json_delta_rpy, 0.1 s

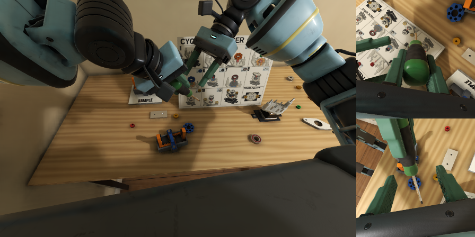R 499 -111 239, -32 57 -75, 87 49 0, 62. L 461 -62 237, 29 -56 -78, 2 82 -58, 29. Base. Camera 196 -11 467, 56 -9 -82, -16 -99 0

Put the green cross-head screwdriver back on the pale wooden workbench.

{"left": {"position": {"x": 2.1, "y": -1.2, "z": -6.3}, "rotation": {"roll": -3.3, "pitch": 3.9, "yaw": 5.6}, "grip": 0.00}}
